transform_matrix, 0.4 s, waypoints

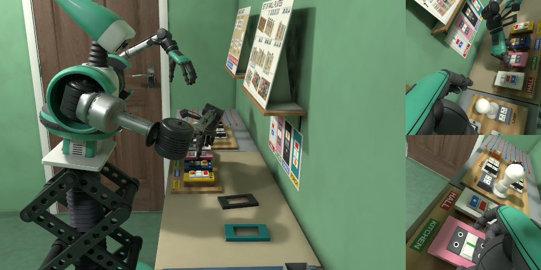R 395 110 55, -20 1 -98, 1 100 0, 45, tips 15 6 124, 15 87 125, 6 45 64, -10 42 57, -22 41 52. L 320 369 302, 2 0 -100, -71 70 -1, 96, tips 15 12 123, 21 -106 124, 4 -106 125, -13 -107 122, -28 -104 102. Base. Camera 369 -1270 546, 3 96 -29, 100 -3 0
right matrix: -0.981 0.008 -0.195 0.395 0.007 1.000 0.006 0.110 0.195 0.005 -0.981 0.055; gripper: 0.045; thumb: 0.015 0.006 0.124; index: 0.015 0.087 0.125; middle: 0.006 0.045 0.064; ring: -0.010 0.042 0.057; little: -0.022 0.041 0.052
left matrix: -0.703 -0.711 0.020 0.320 -0.711 0.703 0.005 0.369 -0.017 -0.011 -1.000 0.302; gripper: 0.096; thumb: 0.015 0.012 0.123; index: 0.021 -0.106 0.124; middle: 0.004 -0.106 0.125; ring: -0.013 -0.107 0.122; little: -0.028 -0.104 0.102
base: 0.000 0.000 0.000

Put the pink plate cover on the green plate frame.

right matrix: -0.981 0.008 -0.195 0.395 0.007 1.000 0.007 0.111 0.195 0.005 -0.981 0.053; thumb: 0.015 0.005 0.124; index: 0.015 0.088 0.125; ring: -0.011 0.042 0.057; little: -0.021 0.041 0.052
